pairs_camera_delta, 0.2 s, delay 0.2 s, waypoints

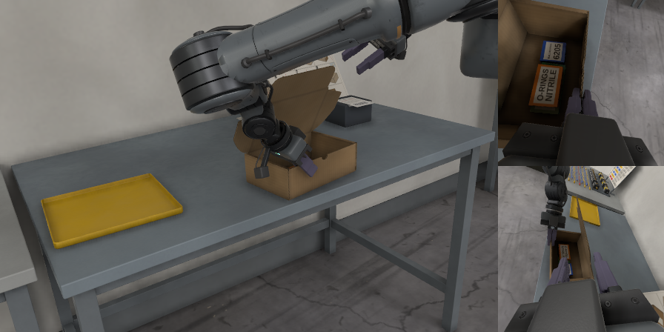R 260 -259 1145, -80 60 -3, -54 -69 47, 45. L 141 6 1098, 58 51 63, 59 27 -76, 7. Base. Camera 1264, -6 -93 -37

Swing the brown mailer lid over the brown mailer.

R: position x=-45 y=+15 z=+10 rotation rx=+0.1 ry=+0.2 rz=+0.1 | L: position x=+1 y=+1 z=+1 rotation rx=-0.4 ry=+0.0 rz=-0.5 grip=-1 | base forward=+0 left=+0 turn_left=+0.0
